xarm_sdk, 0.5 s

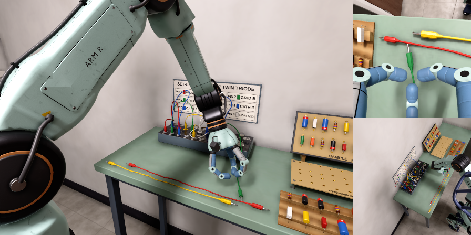R 431 -139 48, -11 -46 -88, 18 86 -47, 17, tips 0 -17 133, 14 8 133, -14 8 133. Base. Camera -66 -344 428, 71 61 -34, 64 -76 -3
arm.set_servo_cartesian([430.7, -139.3, 47.8, -152.1, -0.7, 167.8])
arm.set_gripper_position(101)
arm.move_thumb(0.0, -16.6, 132.8)
arm.move_index(14.2, 8.2, 132.6)
arm.move_middle(-14.0, 8.3, 132.8)
base.move(0.0, 0.0, 0.0)

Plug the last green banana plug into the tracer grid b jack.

arm.set_servo_cartesian([439.1, -149.7, 43.8, -152.0, -0.7, 138.2])
arm.set_gripper_position(103)
arm.move_thumb(0.0, -16.4, 133.2)
arm.move_index(14.4, 8.4, 132.8)
arm.move_middle(-14.0, 8.5, 133.0)
